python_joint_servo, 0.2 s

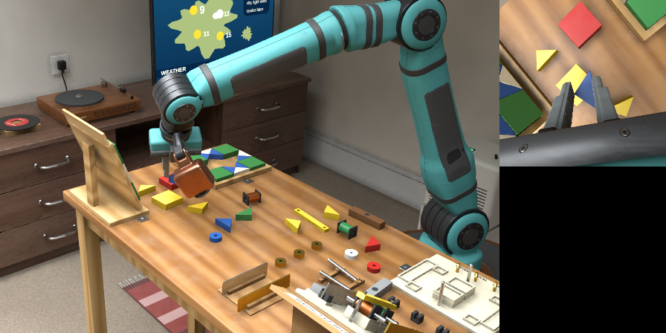R joints 15 17 93 -25 74 -77, 758 -276 85, -14 -38 -92, -94 35 0, 25. Base. Camera 1343 897 702, -51 -75 -42, -83 55 3
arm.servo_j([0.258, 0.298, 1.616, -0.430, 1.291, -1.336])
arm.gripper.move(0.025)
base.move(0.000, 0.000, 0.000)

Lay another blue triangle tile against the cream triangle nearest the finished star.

arm.servo_j([0.302, 0.291, 1.627, -0.408, 1.364, -1.185])
arm.gripper.move(0.015)
